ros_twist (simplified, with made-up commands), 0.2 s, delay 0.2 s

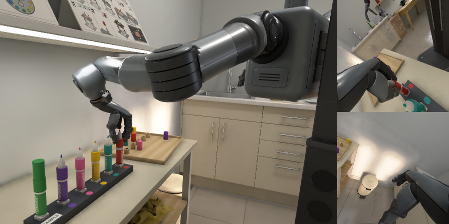R 380 -424 282, 0 -1 -100, 100 -1 0, 96, tips 17 -13 122, 29 106 123, 6 107 125, -18 107 121. L 418 381 119, 1 1 -100, -7 100 1, 17, tips 17 -29 123, 25 -62 124, 6 -62 124, -13 -42 57. Base. Camera -230 814 358, 69 -70 -18, -71 -71 4

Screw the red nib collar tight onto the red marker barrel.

right_twist: {linear: {x: 0.000, y: 0.000, z: 0.000}, angular: {x: 0.00, y: 0.00, z: 0.00}}
right_gripper: {position: 0.096}
right_thumb: {thumb_x: 0.000, thumb_y: 0.000, thumb_z: 0.000}
right_index: {index_x: 0.000, index_y: 0.000, index_z: 0.000}
right_middle: {middle_x: 0.000, middle_y: 0.000, middle_z: 0.000}
right_ring: {ring_x: 0.000, ring_y: 0.000, ring_z: 0.000}
left_twist: {linear: {x: -0.003, y: 0.002, z: 0.000}, angular: {x: -0.01, y: 0.00, z: -0.41}}
left_gripper: {position: 0.001}
left_thumb: {thumb_x: 0.000, thumb_y: 0.000, thumb_z: 0.000}
left_index: {index_x: 0.000, index_y: 0.000, index_z: 0.000}
left_middle: {middle_x: 0.000, middle_y: 0.000, middle_z: 0.000}
left_ring: {ring_x: 0.000, ring_y: 0.000, ring_z: 0.000}
cmd_vel: {linear: {x: 0.000, y: 0.000}, angular: {z: 0.00}}
